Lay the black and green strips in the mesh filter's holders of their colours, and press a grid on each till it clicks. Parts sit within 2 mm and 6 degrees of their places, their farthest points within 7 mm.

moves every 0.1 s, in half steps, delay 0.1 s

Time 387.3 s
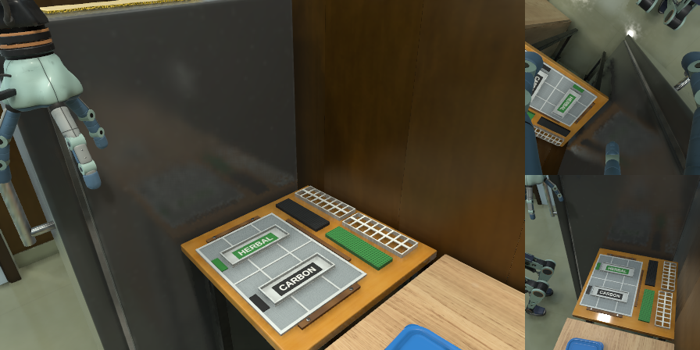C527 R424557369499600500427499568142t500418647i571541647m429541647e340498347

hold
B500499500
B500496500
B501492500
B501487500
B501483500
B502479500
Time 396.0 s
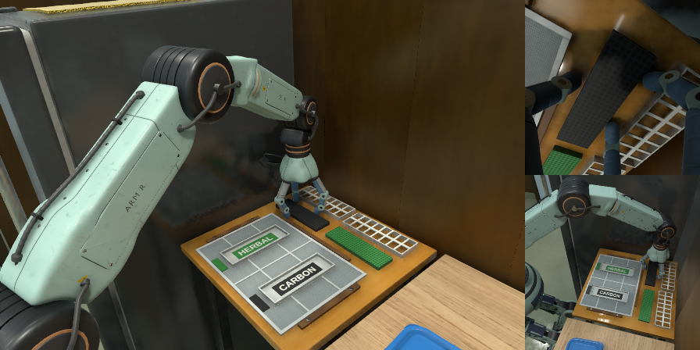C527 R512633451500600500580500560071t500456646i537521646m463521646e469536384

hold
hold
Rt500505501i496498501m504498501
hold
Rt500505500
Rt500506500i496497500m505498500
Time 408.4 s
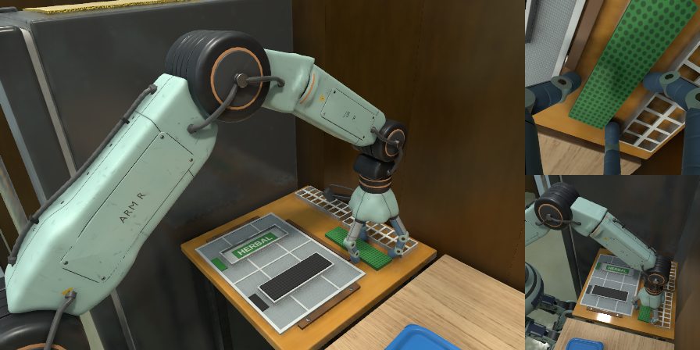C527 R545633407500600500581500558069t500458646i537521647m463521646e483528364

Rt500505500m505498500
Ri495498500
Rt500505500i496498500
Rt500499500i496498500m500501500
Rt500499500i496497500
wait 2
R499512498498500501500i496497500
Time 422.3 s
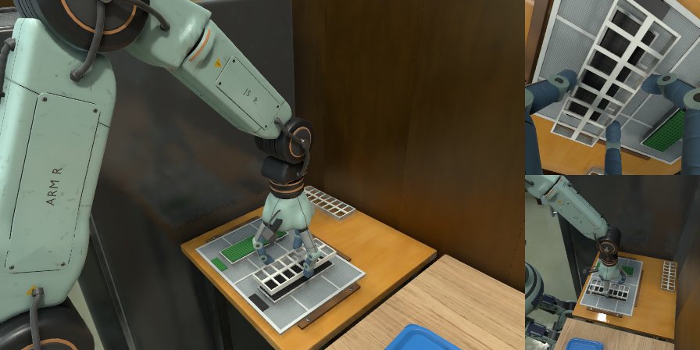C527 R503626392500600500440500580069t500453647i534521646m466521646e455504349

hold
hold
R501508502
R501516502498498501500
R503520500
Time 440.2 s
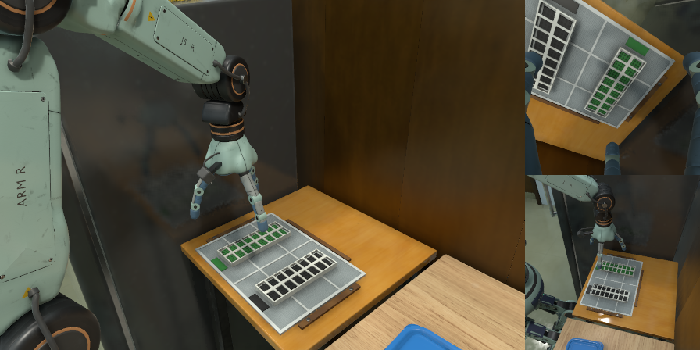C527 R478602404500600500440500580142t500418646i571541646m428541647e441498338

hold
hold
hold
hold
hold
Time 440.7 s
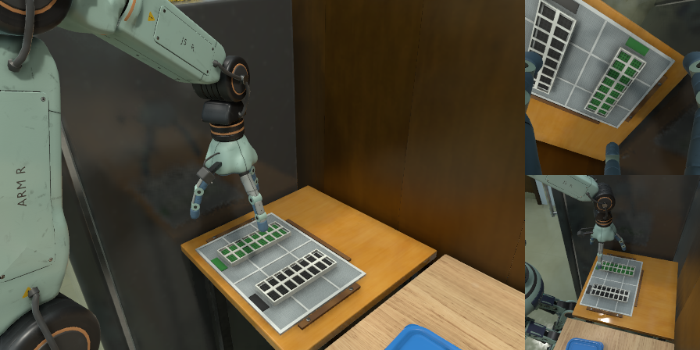C527 R478602404500600500440500580142t500418646i571541646m428541647e441498338

done
